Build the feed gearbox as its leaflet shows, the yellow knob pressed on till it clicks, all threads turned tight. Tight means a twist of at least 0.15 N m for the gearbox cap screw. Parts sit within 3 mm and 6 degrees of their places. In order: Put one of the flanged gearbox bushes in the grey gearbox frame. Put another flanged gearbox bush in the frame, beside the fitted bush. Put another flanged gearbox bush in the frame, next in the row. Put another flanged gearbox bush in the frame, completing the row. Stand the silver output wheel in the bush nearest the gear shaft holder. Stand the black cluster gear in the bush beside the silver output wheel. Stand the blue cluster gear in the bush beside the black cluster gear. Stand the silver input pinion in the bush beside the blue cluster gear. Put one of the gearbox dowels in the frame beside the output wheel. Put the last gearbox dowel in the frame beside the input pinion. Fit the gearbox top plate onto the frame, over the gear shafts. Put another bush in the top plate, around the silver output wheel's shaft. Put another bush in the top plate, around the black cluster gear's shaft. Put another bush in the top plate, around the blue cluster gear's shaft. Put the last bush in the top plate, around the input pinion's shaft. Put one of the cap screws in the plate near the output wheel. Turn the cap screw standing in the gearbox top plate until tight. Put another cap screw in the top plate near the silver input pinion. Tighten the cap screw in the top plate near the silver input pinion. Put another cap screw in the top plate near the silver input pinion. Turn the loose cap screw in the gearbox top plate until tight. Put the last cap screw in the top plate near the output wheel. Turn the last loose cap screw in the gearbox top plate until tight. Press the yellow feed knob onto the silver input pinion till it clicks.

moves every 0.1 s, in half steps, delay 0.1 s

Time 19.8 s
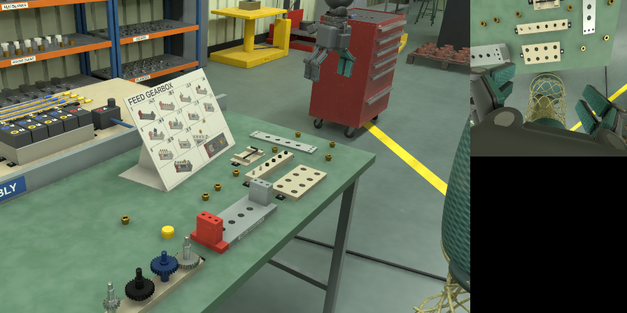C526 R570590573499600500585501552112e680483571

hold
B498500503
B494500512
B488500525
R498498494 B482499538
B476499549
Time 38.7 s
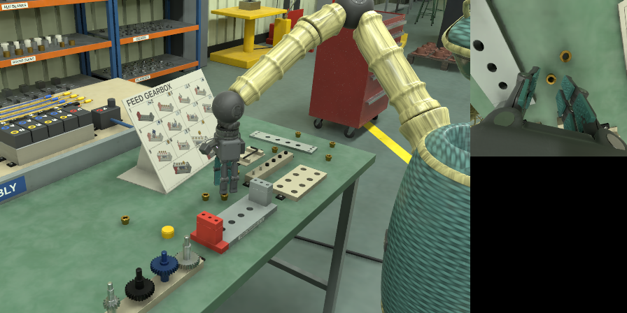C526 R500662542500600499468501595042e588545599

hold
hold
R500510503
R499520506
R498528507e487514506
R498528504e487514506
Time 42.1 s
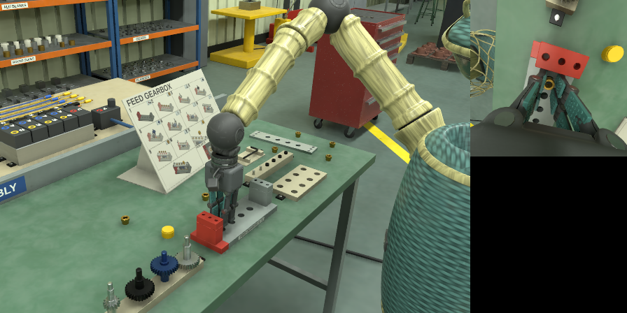C526 R499661497500600499419501559018e566546579

hold
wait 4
R500502500
R500506503
R500510503
R500510503
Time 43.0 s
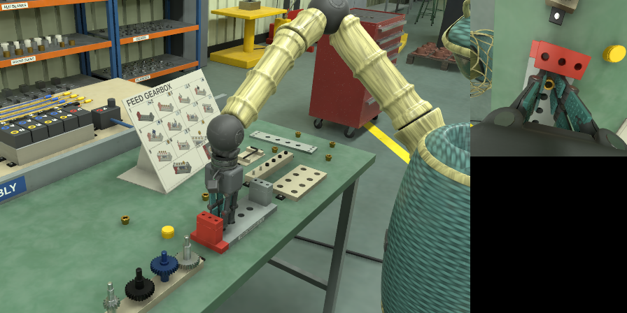C526 R499662498500600499420500559018e566546579

R500510500
R500510500
R500512500
R502510499
R502506499
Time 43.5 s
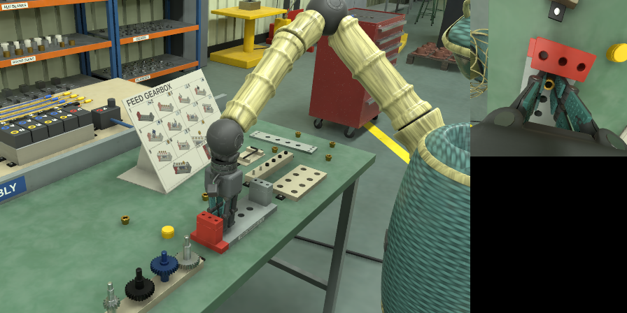C526 R499666498500600499420501559018e565547579

R500502500
R500502500
hold
hold
R500500500500500500511
hold
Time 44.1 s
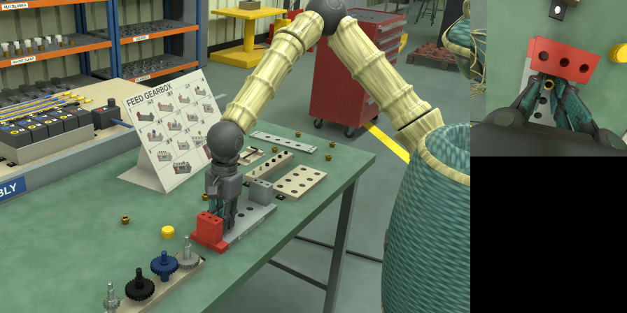C526 R499666498500600499420501559018e564548579

hold
hold
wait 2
R498482501
R498466507e516496516
R493460532
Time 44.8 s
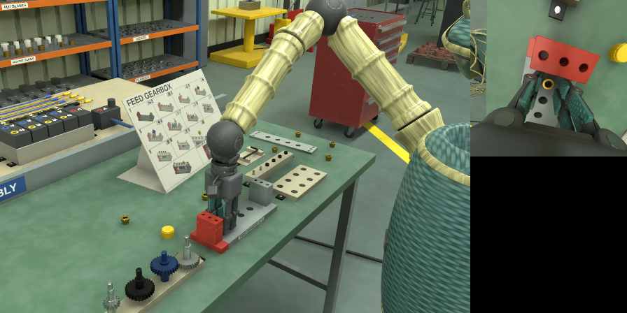C526 R498664498500600499420500559029e566547580

R483466561499500498513
R476476583
R475488594e532520554
R474496597503500500500e528524552
R474500597e524524548
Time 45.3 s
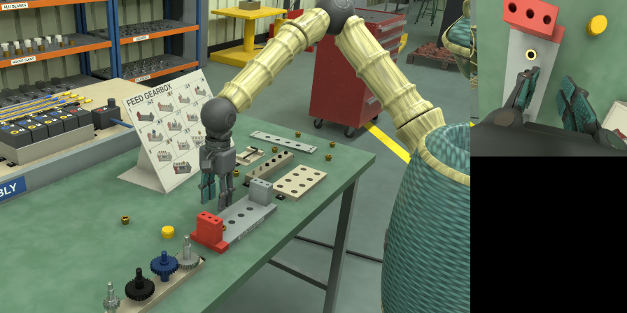C526 R494657515500600498420501559042e573549591

R473504593e520524543
R475508586
R483516564
R490520537
R494518515
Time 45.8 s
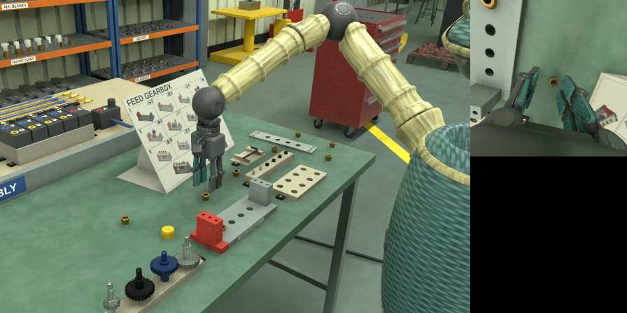C526 R487659539500600499420501559042e578556602

R497514503
hold
R502502499
hold
hold
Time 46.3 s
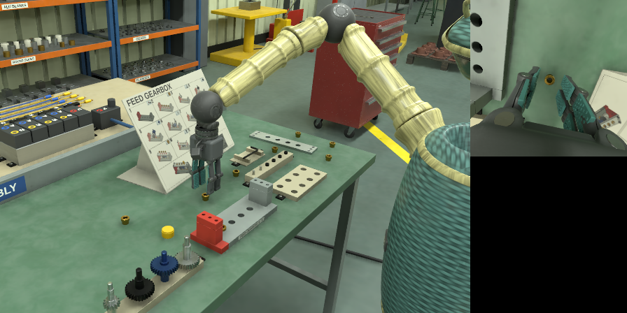C526 R486662541500600500420500559042e578557603

hold
R498510501
R498520504
R498528504
R500528503e492516506
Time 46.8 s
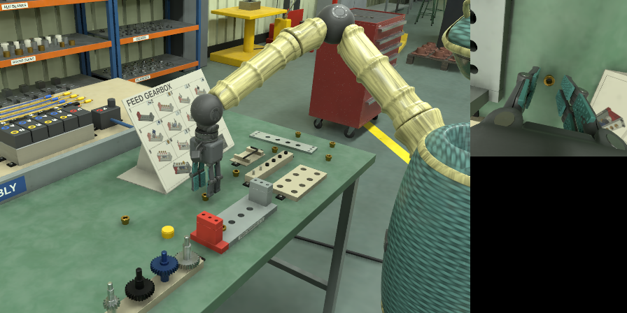C526 R486665542500600500420501559042e577558603

R501518502
R500510500
hold
hold
R500500500500500500460
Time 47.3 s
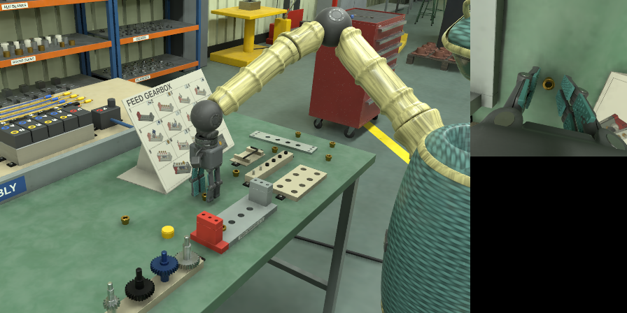C526 R486669542500600500420500559042e575560604

R501500502500500500460
R500500500500500500460
hold
hold
hold
R500482497
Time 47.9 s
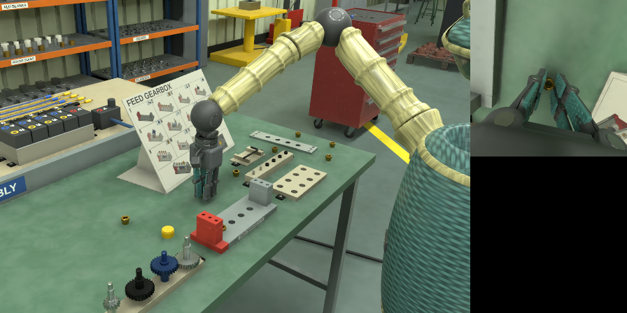C526 R486669542500600499420500559019e575560604

R504464492
R514448473
R524446451e514470486
R536458431
R543478417
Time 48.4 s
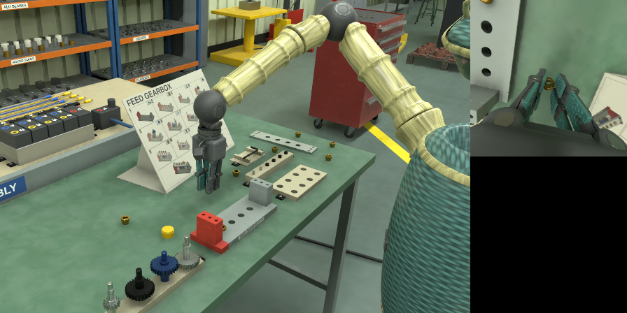C526 R490658534500600500420500559019e579553600

R545492410
R545498410e488476463
R543506417e485482466
R539512428e483484467
R527518451e484492474
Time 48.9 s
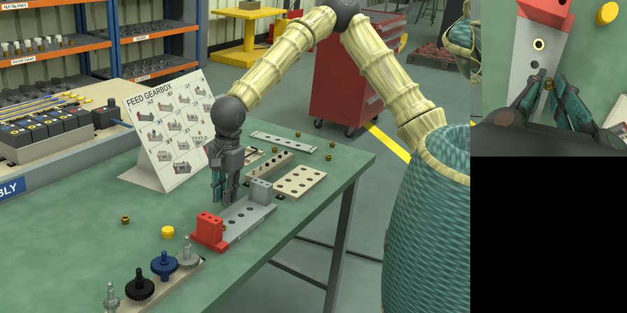C526 R502658512500600500420500559019e575546589

R514524476e486500486
R504522492e488506495
R500516497e492506499
Re496504501
hold
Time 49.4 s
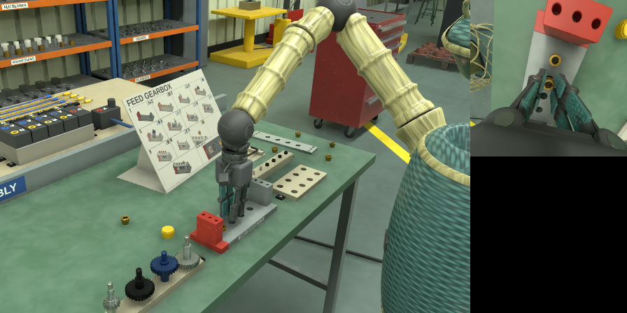C526 R505663506500600499420501559019e573546587

hold
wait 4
R500502500
R500506500
R500508500
R500510500
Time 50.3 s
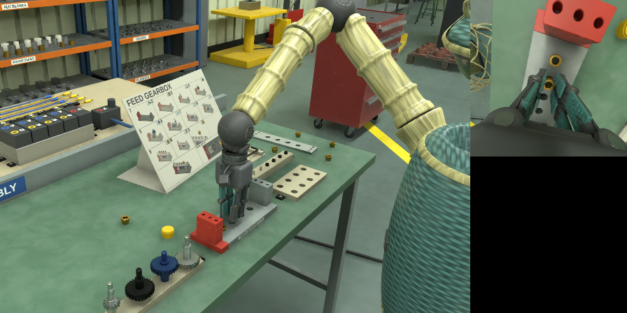C526 R505663506500600499420501559019e572546587

R500510500
R500510500
R500510497
R500506497
R500502500
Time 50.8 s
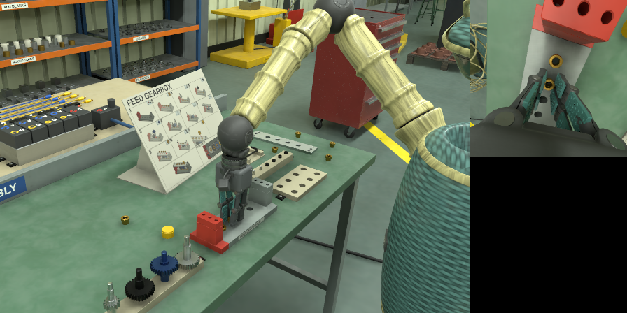C526 R505666507500600499420501559019e571547586

R500502500
hold
hold
R502500499500500500510
hold
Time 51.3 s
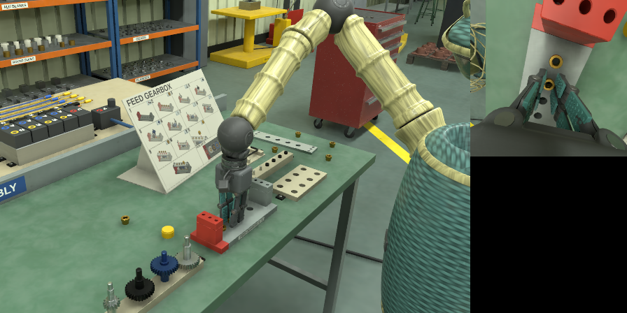C526 R505667507500600499420501559019e571547586

hold
R499498498
hold
hold
R500500500
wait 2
R500480500
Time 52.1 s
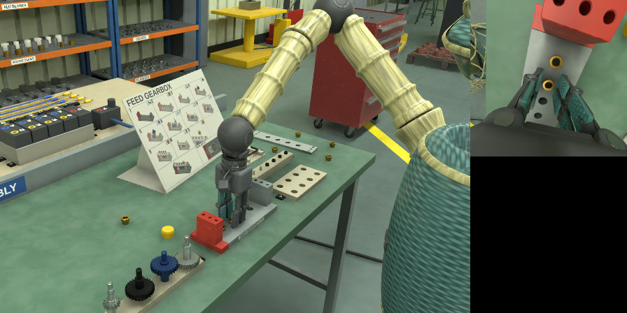C526 R505667506500600499420501559029e571547586

R497460500e516492507
R486436499e519490507
R469424500500500500513e516488500
R440432500e495496491
R416452502e471508480
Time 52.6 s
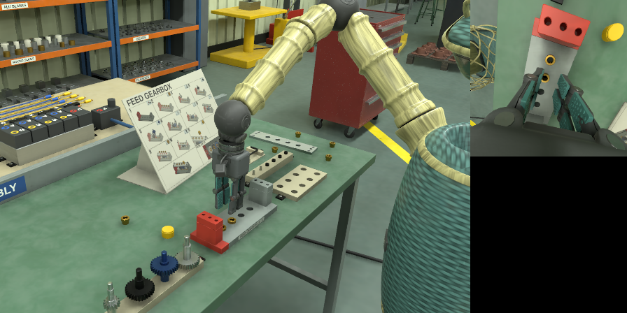C526 R502654507500600499419501559033e575545587

R400476502e454520473
R395494502e443528469
R395500502e441532466
R395502502e439534465
R395504502e441536463
